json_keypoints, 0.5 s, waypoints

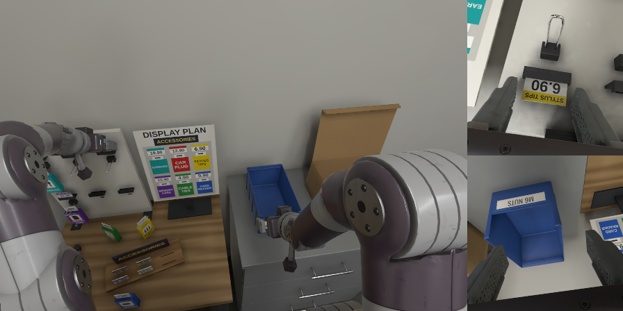R 370 -188 1049, 61 0 -80, 0 100 0, 94. L 650 334 1162, 70 -4 -71, 5 100 0, 66. Base. Camera 25 -11 1653, 73 -10 -68, -14 -99 0
{"right": {"points": [297.5, -187.8, 1144.2, 370.3, -244.7, 1048.7, 370.2, -130.7, 1048.7]}, "left": {"points": [566.3, 338.3, 1247.0, 652.5, 376.7, 1161.4, 648.5, 291.2, 1161.8]}, "base": [0.0, 0.0, 0.000]}

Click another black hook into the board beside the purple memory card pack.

{"right": {"points": [297.0, -188.2, 1144.6, 369.9, -245.0, 1049.2, 369.7, -131.0, 1049.2]}, "left": {"points": [532.4, 348.5, 1257.0, 618.7, 385.1, 1171.5, 614.4, 302.6, 1171.7]}, "base": [0.7, -0.7, 0.001]}
